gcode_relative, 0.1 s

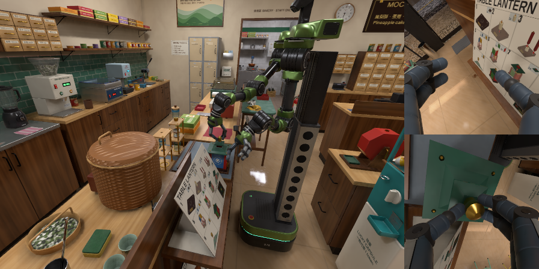R 450 347 1105, -26 -8 -96, -89 -35 28, 17, tips 0 -17 145, 12 17 146, -12 18 147. L 341 638 1161, 27 86 -44, 73 -48 -49, 65, tips 0 41 145, 12 -40 146, -12 -40 146. Base. Camera 333 1383 1611, 19 -89 -42, -98 -22 1

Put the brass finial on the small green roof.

T1 G91 G1 X0.1 Y-0.5 Z-0.3 A0.2 B0.1 C-12.1 S1.8
T2 G91 G1 X0.0 Y0.0 Z0.0 A0.0 B0.0 C0.0 S64.3
